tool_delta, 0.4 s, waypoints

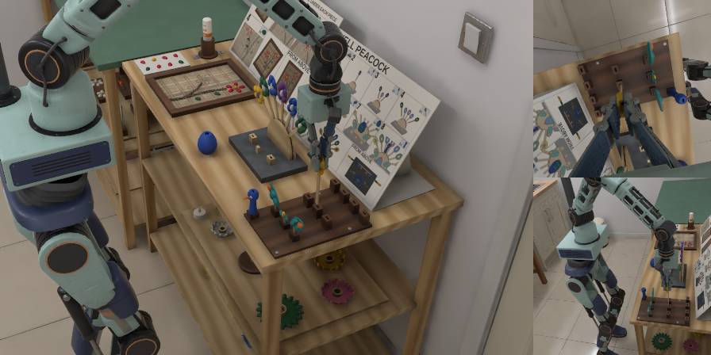R 135 905 1240, 1 100 -1, -90 1 -44, 8. Base. Camera 1066, 1 61 79, 100 -2 0

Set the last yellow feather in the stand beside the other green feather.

R486490489499477500492 B500500500
